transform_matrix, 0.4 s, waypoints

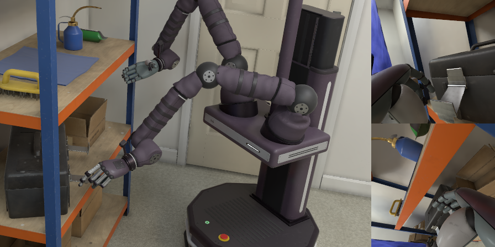R 402 -401 360, 60 78 15, 78 -54 -32, 114, tips 15 -24 137, 21 109 141, 4 109 141, -13 110 136, -28 111 118. L 782 -75 86, 65 -25 -71, -75 -37 -55, 44, tips 15 0 139, 15 -84 141, 7 -35 80, -9 -32 70, -22 -32 63. Camera 1400 1294 1054, -54 -73 -43, -82 56 9
right matrix: 0.167 0.779 0.604 0.402 -0.310 -0.540 0.783 -0.401 0.936 -0.318 0.151 0.360; gripper: 0.114; thumb: 0.015 -0.024 0.137; index: 0.021 0.109 0.141; middle: 0.004 0.109 0.141; ring: -0.013 0.110 0.136; little: -0.028 0.111 0.118
left matrix: 0.129 -0.746 0.653 0.782 -0.893 -0.373 -0.250 -0.075 0.430 -0.551 -0.715 0.086; gripper: 0.044; thumb: 0.015 0.000 0.139; index: 0.015 -0.084 0.141; middle: 0.007 -0.035 0.080; ring: -0.009 -0.032 0.070; little: -0.022 -0.032 0.063

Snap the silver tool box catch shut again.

right matrix: 0.167 0.779 0.604 0.402 -0.309 -0.540 0.783 -0.401 0.936 -0.317 0.151 0.360
left matrix: 0.129 -0.745 0.654 0.786 -0.893 -0.374 -0.250 -0.078 0.431 -0.552 -0.714 0.111; ring: -0.009 -0.032 0.069; little: -0.022 -0.031 0.063
